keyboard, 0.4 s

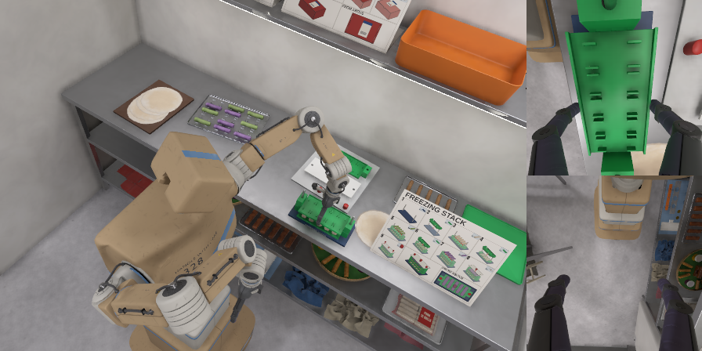R 58 1172 454, 0 100 0, 53 0 85, 126, tips 0 -74 146, 0 74 147. L 380 1350 898, 0 100 -1, 53 0 85, 99, tips 0 59 146, 0 -57 146. Base. Camera 1414, 7 78 62, 100 -9 0

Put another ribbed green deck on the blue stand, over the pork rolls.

L> f3 z5 thumb 0 16 -1 index 0 -21 0
